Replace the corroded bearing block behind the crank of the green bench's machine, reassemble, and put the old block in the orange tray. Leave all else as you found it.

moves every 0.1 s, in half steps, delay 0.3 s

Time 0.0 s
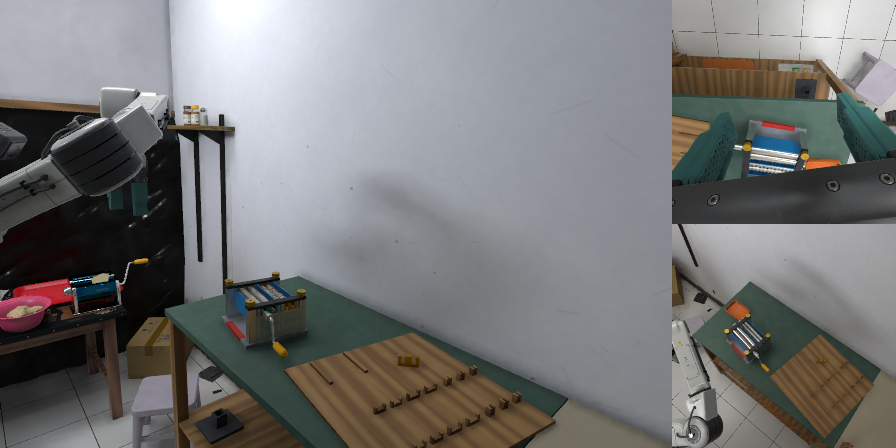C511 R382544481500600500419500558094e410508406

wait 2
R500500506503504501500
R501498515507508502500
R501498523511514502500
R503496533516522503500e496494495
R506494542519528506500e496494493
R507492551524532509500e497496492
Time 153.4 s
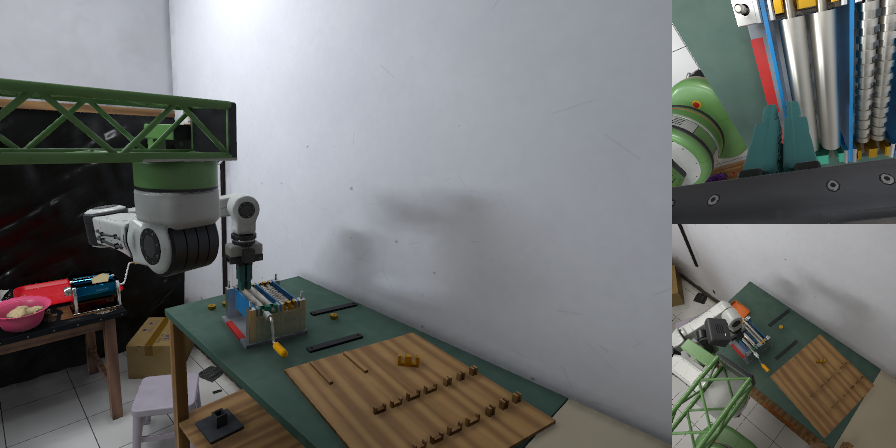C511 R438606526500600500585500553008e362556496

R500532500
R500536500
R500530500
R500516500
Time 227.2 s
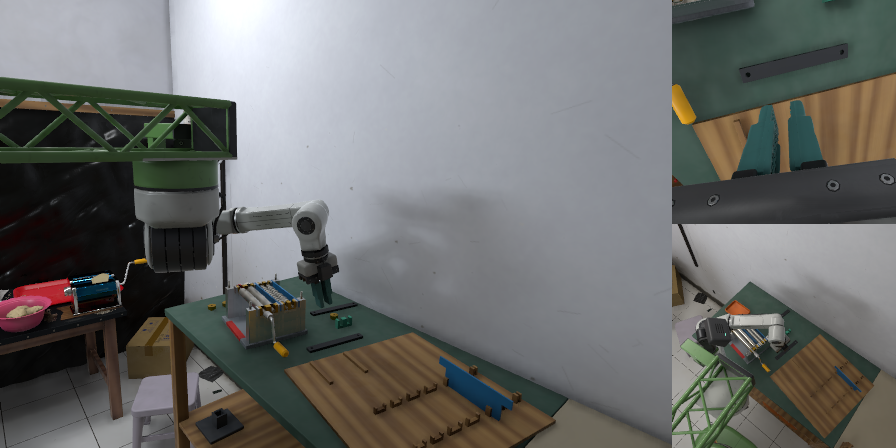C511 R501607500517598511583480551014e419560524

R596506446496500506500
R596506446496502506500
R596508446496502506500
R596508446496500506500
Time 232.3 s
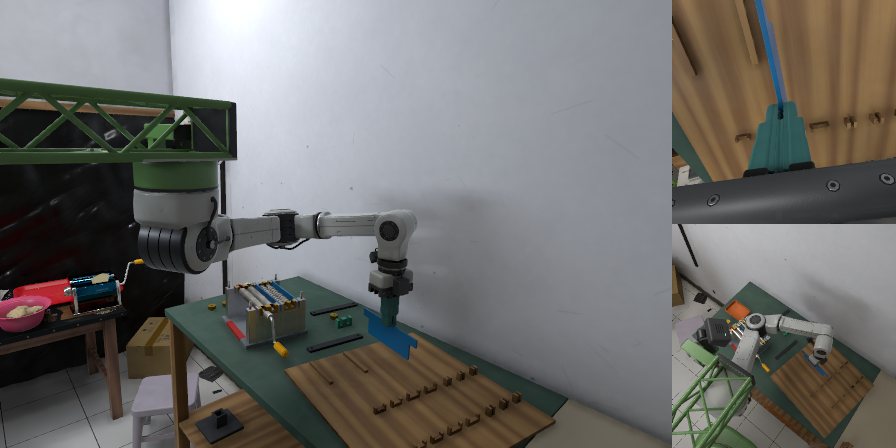C511 R530604476501600500585500552003e457558521

R400478554e387512509
R401478555e390524500
R403478555e389530492
R402478553501498502500e391520485
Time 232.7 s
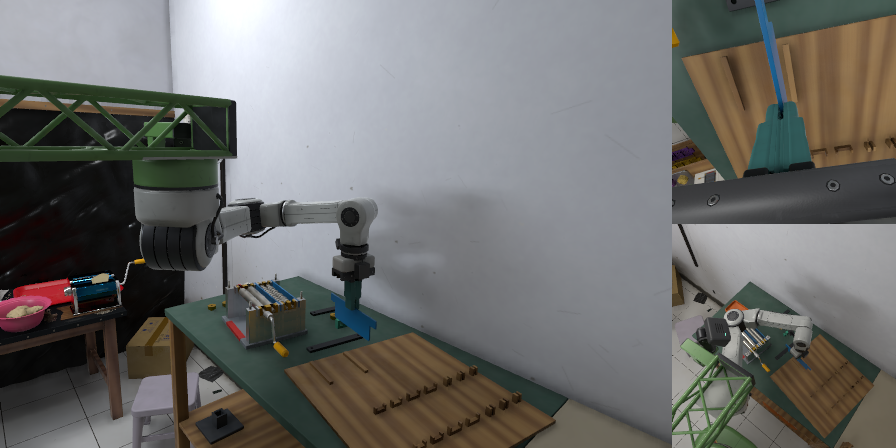C511 R508599488501600500586499552003e432554525

R400482554e385510478
R401484555e386504471
R401484555e390500464
R402486553e390500457
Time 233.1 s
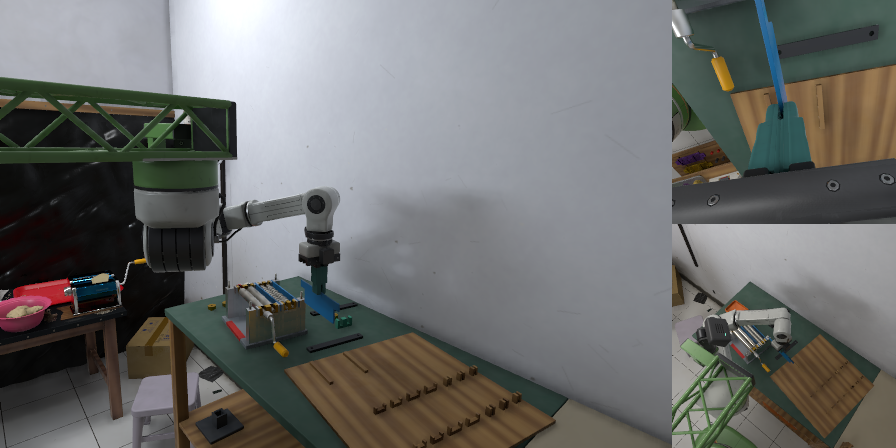C511 R487595499501600500585499553003e408558522

R400486554e401500452
R401486555e403500447
R401486555e408486443
R404488552e417462442
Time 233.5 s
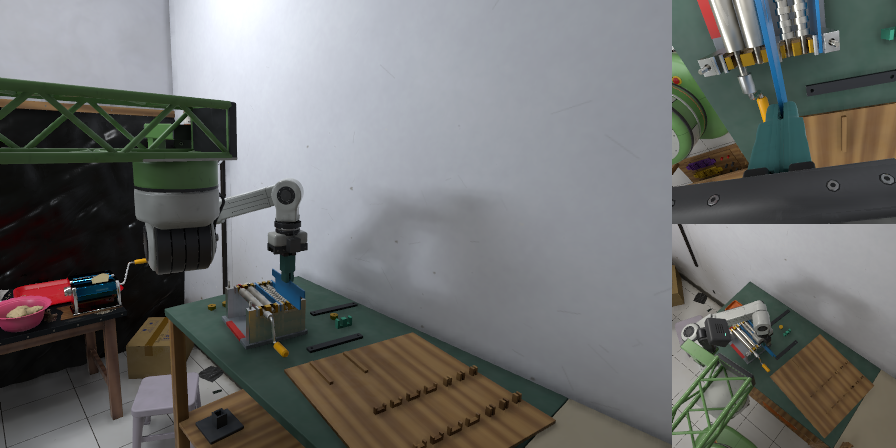C511 R466592511501600500585499553003e384559513

R418500545e424452444
R436514535e441446451
R463530521e464458470
R486538507e484474484
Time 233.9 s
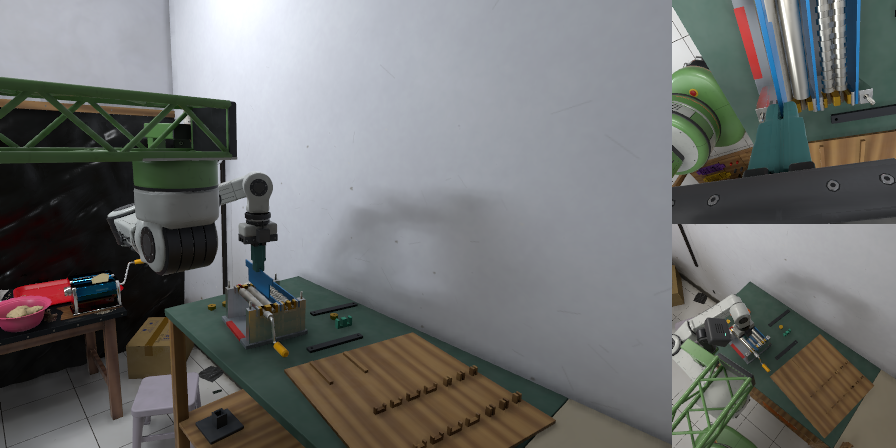C511 R445590522500600500585500553003e366553501

R498526501e494492496
Re497496499
hold
hold
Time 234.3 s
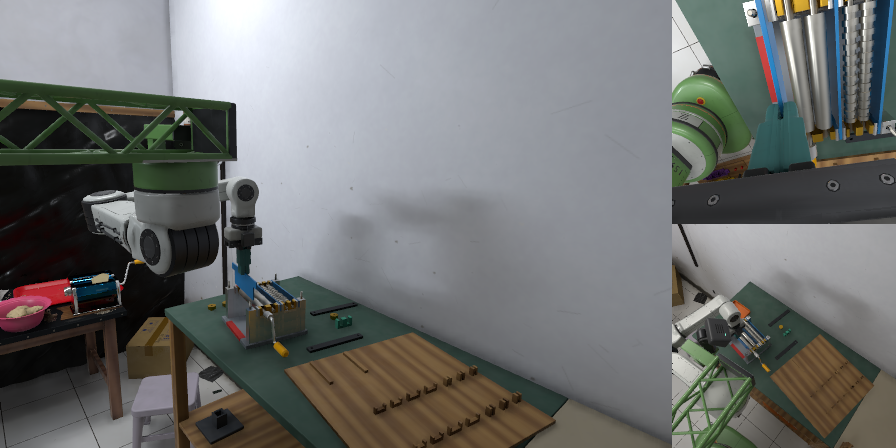C511 R438596526500600500585500553003e362546496

R502514499500498500500
R502532499
R502542499
R501542497
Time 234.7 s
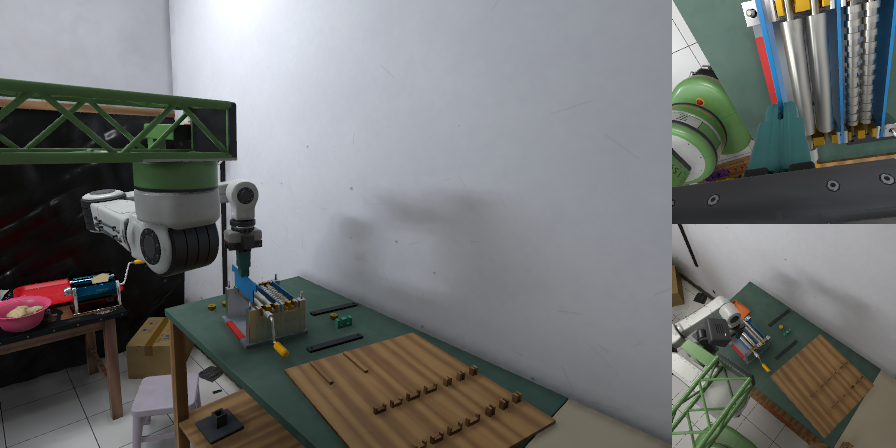C511 R438597526500600500585500553003e362547496

R499538498e499520496
R500532500e497510497
R500526500e499512498
R500524500e499516498
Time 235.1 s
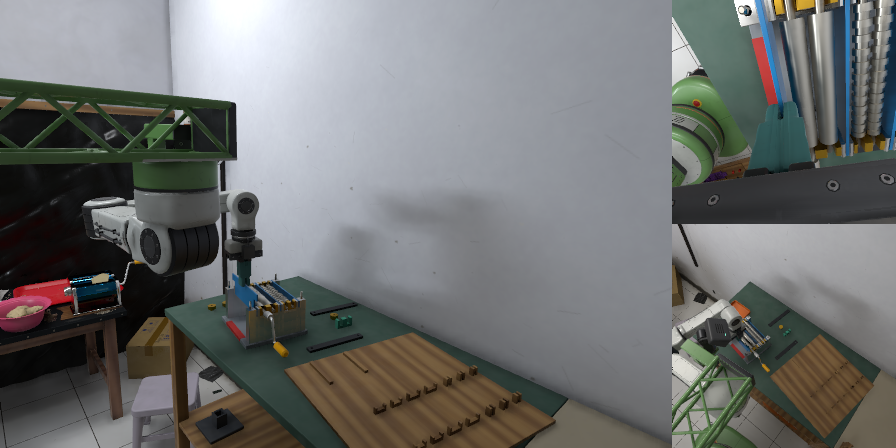C511 R438606526500600500585500553003e362553496

R500520500e499512498
R500520500
R500512500
hold
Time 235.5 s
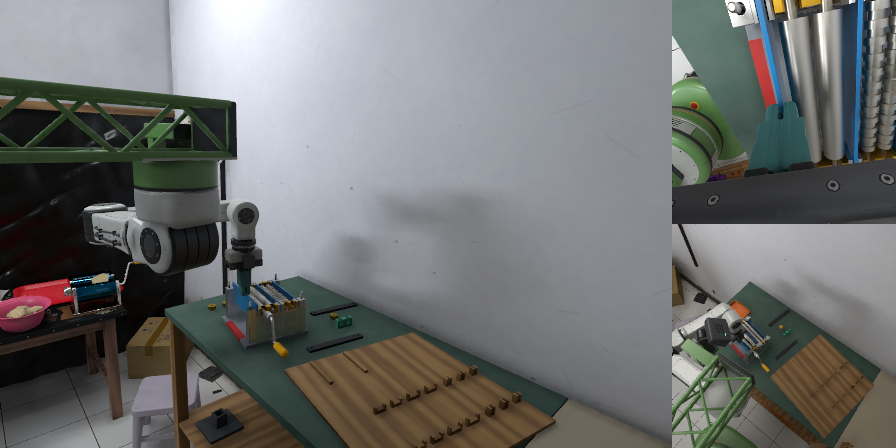C511 R438611526500600500585500553003e362555495

hold
R500498500500498500510
R500498500500498500507
hold
hold
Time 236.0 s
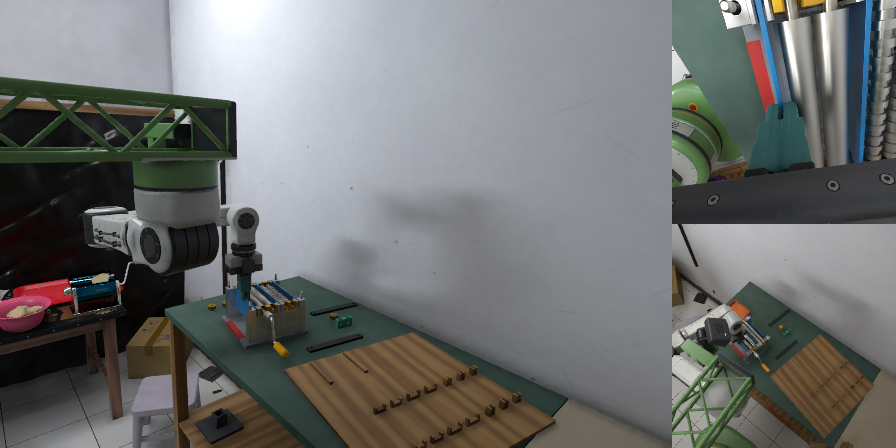C511 R438614526500600500584500554003e362556495

R500496500
R500482500
R504462499500498500524
R525450492500484500500
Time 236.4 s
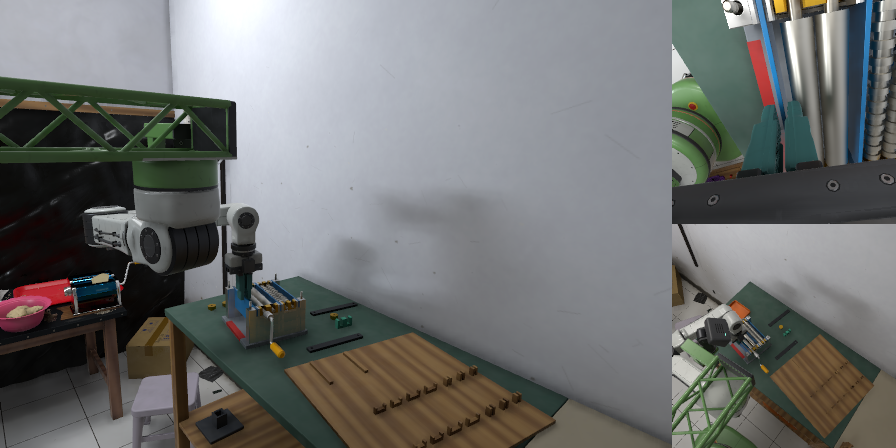C511 R438613526500600500584500554010e362556495

R547450484500464500500e535486534
R570468476500446500500e552518548
R585490471500434500500e572544556
R591500469500430500500e581536557
